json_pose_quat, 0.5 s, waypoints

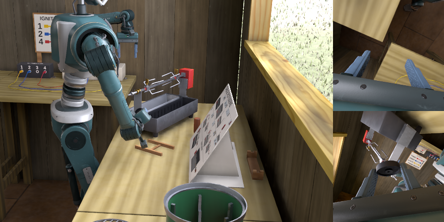R 212 -278 148, 38 92 -4, -72 27 -64, 50. L 303 370 264, 0 0 -100, -99 17 0, 76. Base. Camera -183 -1883 705, 29 91 -31, 96 -30 2
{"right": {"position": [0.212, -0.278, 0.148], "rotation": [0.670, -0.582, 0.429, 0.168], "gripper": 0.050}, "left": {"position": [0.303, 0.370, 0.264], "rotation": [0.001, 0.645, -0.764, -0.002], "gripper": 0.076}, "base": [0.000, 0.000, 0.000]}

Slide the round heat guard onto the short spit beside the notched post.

{"right": {"position": [0.156, -0.208, 0.198], "rotation": [0.834, -0.462, 0.276, 0.121], "gripper": 0.040}}
